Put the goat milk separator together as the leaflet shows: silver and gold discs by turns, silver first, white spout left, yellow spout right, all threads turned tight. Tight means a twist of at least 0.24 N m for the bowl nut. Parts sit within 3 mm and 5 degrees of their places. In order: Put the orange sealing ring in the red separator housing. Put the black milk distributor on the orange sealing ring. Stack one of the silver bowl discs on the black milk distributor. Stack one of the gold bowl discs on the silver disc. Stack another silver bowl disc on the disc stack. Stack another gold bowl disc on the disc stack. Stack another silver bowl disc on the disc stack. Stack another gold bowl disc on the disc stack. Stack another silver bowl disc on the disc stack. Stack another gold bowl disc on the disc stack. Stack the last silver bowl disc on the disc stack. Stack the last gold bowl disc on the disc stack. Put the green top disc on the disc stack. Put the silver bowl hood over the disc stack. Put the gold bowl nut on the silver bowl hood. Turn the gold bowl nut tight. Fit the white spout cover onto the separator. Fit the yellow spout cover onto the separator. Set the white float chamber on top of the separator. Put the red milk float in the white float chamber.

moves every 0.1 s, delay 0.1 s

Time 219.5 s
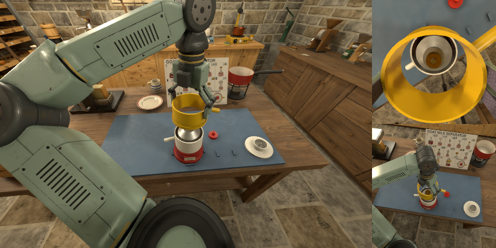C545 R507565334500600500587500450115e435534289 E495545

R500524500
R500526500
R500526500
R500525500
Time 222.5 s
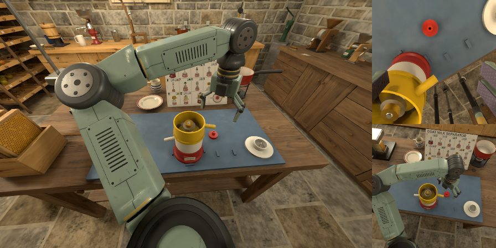C545 R538578343500600499587500450120e455536313 E495545

R548525497
R548525497
R548524497
R548525497
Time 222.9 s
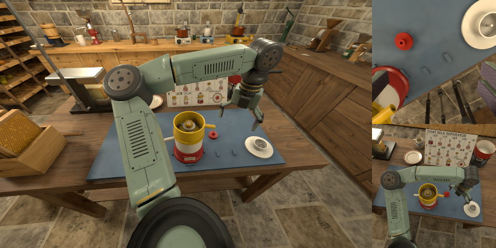C545 R557588341500600499587500450120e470541324 E495545

R548525497500500499460
R549525497
R546524498
R544523498
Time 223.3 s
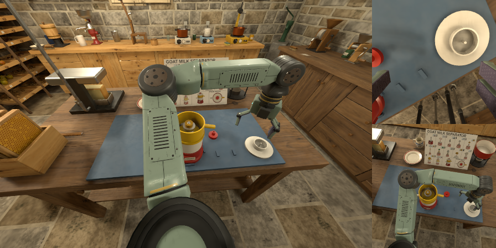C545 R577598340500600499587500450115e488544330 E495545

R535518498
R524512498
R513507500
hold
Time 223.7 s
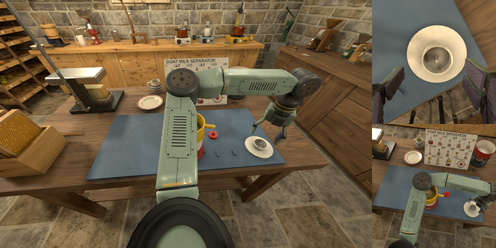C545 R592606339500600499587500450081e502547333 E495545

hold
R500500500
hold
R500504499
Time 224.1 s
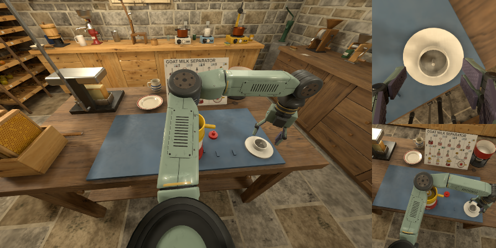C545 R593607339500600499587499450080e503548333 E495545

R498510498501500501500
R497519498
R498528499
R499529500
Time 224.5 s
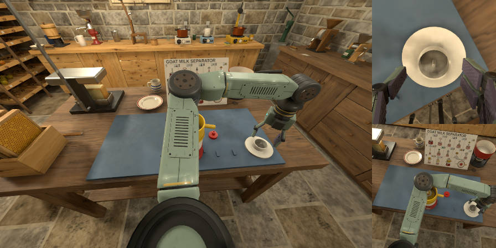C545 R593611339500600500587500450080e503549334 E495545

R500523500
R500514499
hold
hold
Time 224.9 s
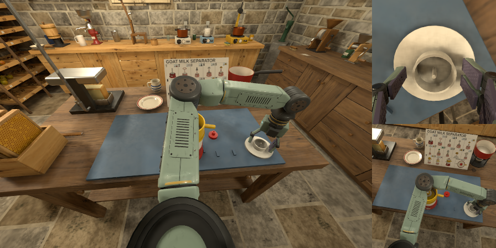C545 R593621338500600500587500450080e503553335 E495545

hold
R500500500500500500460
R500500500500500500460
R500500500500500500460
R500500500500500500460
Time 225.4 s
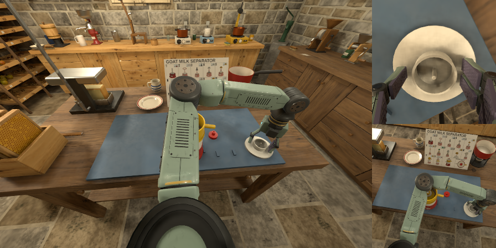C545 R593621338500600500587500450076e503553335 E495545

R500500500500500500460
R500500500500500500460
R500500500500500500490
R500500500500500500490
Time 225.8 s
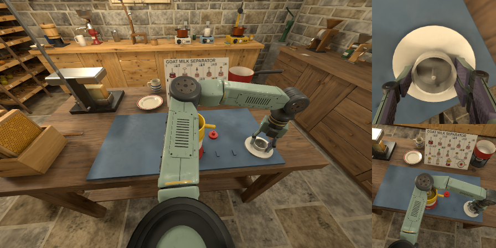C545 R593621338500600500587500450059e503553335 E495545

R500500500500500500490
hold
hold
hold
R500493500
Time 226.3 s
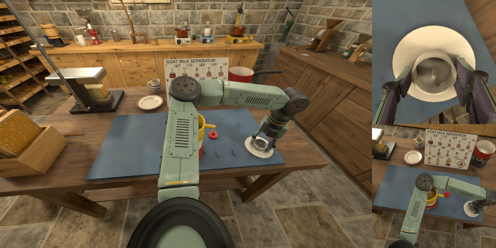C545 R593621338500600500587500450058e503553335 E495545

R500485500
R497474500e496491497
R491468499e491488496
R479462498
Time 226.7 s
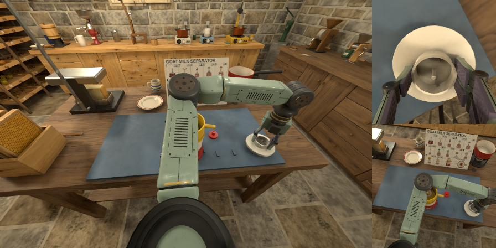C545 R592613338500600500587500450058e502551334 E495545

R467461496
R459460495e462495494
R456461495e461500494
R457462496e462496491
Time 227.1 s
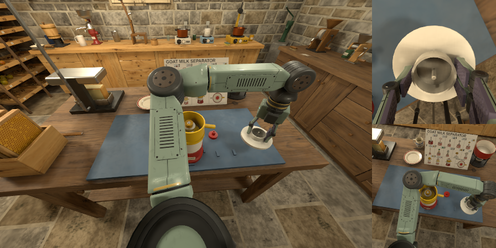C545 R578597337501600500587500450058e490545332 E495545

R458462495
R458462494
R458462495
R457462495
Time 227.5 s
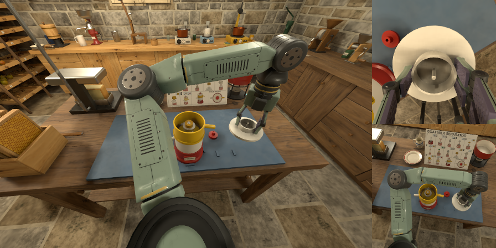C545 R561582335501600500587500450058e475542326 E495545

R456461495
R456463495e468487476
R455467495
R451475494
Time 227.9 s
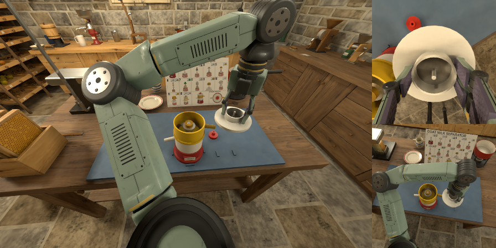C545 R543567333500600500587500450058e461537318 E495545

R447485494
R447499494e460511472
R453509495e462507467
R465512496e471500468
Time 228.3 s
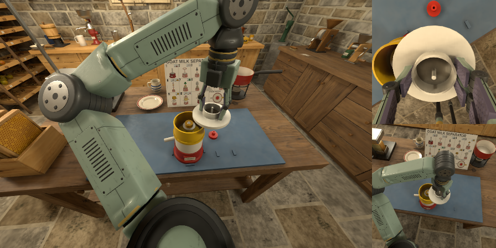C545 R523562330500600500587500450058e446539307 E495545

R478510498e481499477
R490506499
hold
hold
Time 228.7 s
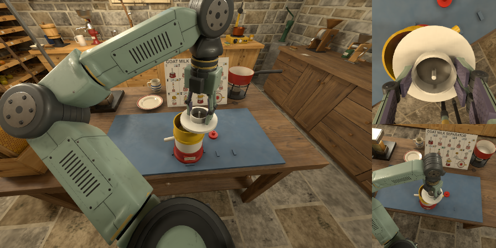C545 R515566329500600500587500450058e438539298 E495545

R500499500
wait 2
R496501502
R491503505
R486506509
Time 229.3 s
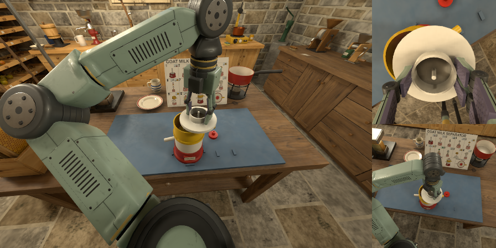C545 R514566330500600500587500450058e437539298 E495545

R483508510e490504490
R485509509e491499487
R489508506e493497488
R495508503e495500493
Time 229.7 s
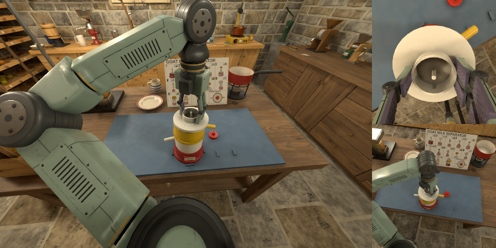C545 R508569334500600500587500450058e434541295 E495545

R498508501e497502497
R500507500e498503499
R500506500
R500504500
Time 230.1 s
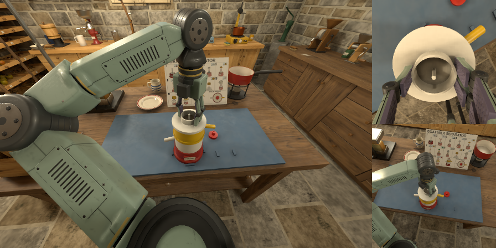C545 R507572334500600500587500450058e433542293 E495545

hold
hold
R500500500500500499517
hold
hold
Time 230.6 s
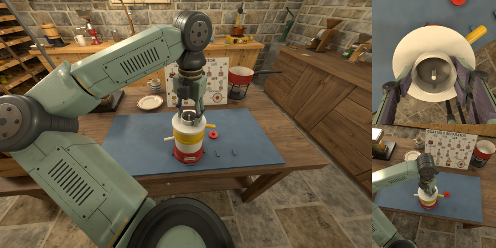C545 R507573334500600500587500450059e432542293 E495545

hold
hold
hold
R500499500
R500493500
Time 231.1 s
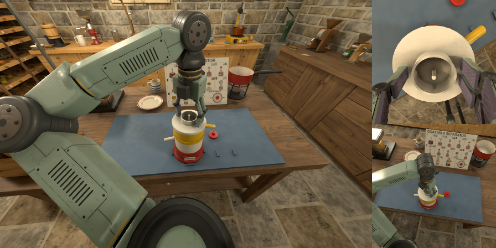C545 R507573334501600500587499450075e432542293 E495545

R501485501
R506476504
R513473509
R526489518
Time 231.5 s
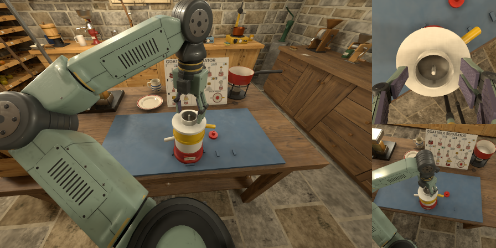C545 R508568335501600500587499450075e434540293 E495545

R537510525
R542525529
R542527529
R539531526
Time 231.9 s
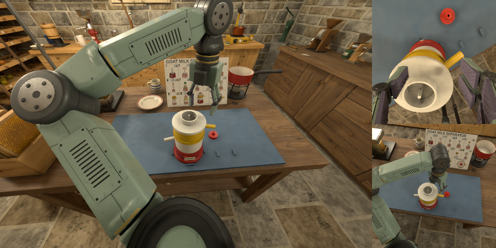C545 R521568344500600499587499450075e445536303 E495545

R535537523
R530544520
R525549517501500499463
R517550512
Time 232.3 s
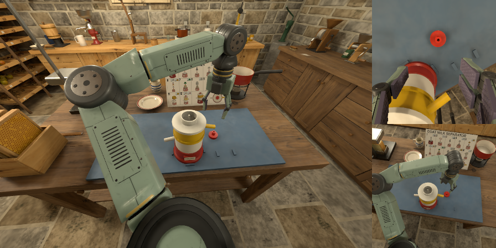C545 R535583353500600499587500450075e456539315 E495545

R511549507
R505537503
R502525501
R500512500
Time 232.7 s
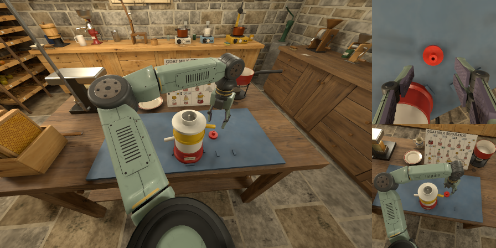C545 R541601357500600499587499450055e458547320 E495545

R500504500500500500500
R500500500
hold
R499501500
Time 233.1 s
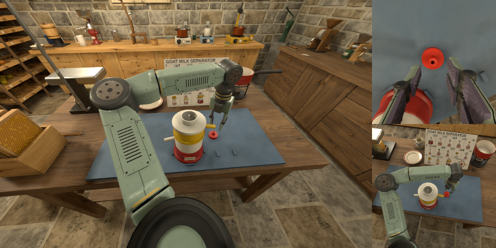C545 R541605357500600500587499450038e458548321 E495545

R498506499
R497513499
R498522499
R499527499
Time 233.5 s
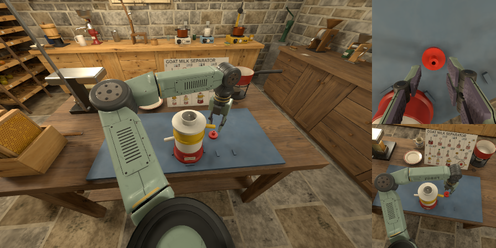C545 R540608357501600500587499450038e457549321 E495545

R500525499
R500517500
R500508500
R500503500
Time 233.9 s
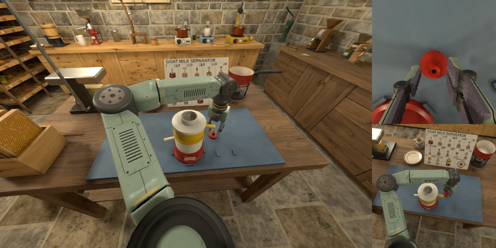C545 R540617357500600500587499450038e456553322 E495545

hold
R500500500500500500462
hold
hold
hold
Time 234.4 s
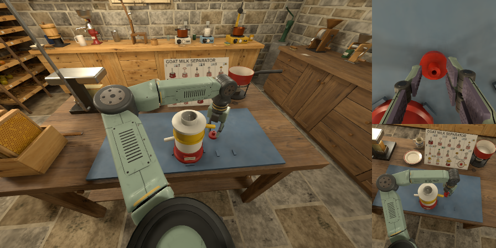C545 R540617357500600500587499450033e456553322 E495545

hold
hold
hold
hold
